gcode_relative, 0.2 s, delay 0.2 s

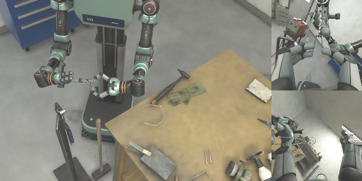R 519 -24 392, 13 91 39, 48 -40 78, 126, tips 0 -75 146, 12 74 147, -12 74 147. L 476 9 288, 0 -99 -17, -87 -8 49, 17, tips 0 20 129, 12 -13 130, -12 -16 130. Camera 1301 254 1428, -59 -2 -81, -13 99 8

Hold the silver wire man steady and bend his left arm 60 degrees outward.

T1 G91 G1 X-7.1 Y0.1 Z2.1
T2 G91 G1 X0.0 Y0.0 Z0.0 A0.0 B0.0 C0.0 S2.3
